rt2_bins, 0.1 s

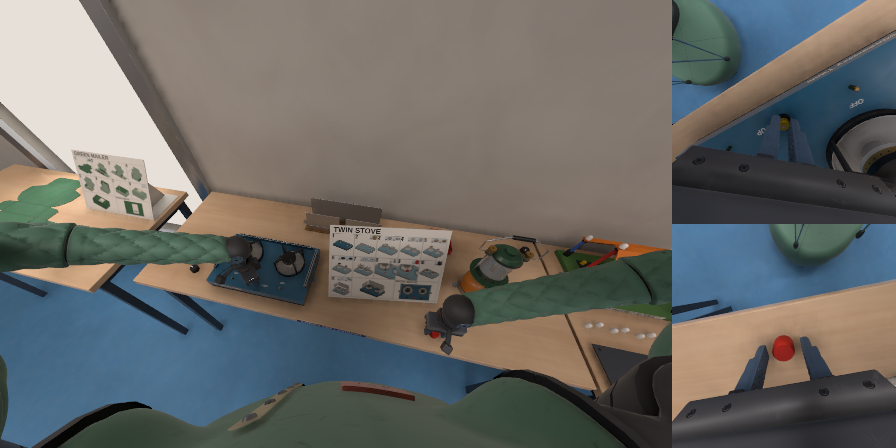R 343 -366 20, 0 0 -100, 25 97 0, 45. L 556 278 72, -1 -1 -100, 86 51 -1, 12. Base. Head -4 49. Camera 140 -7 860, 65 -4 -75, -7 -100 0

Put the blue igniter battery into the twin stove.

0 128 127 128 128 128 128 150 128 128 128 128 128 128 254 128 128 128 128 128
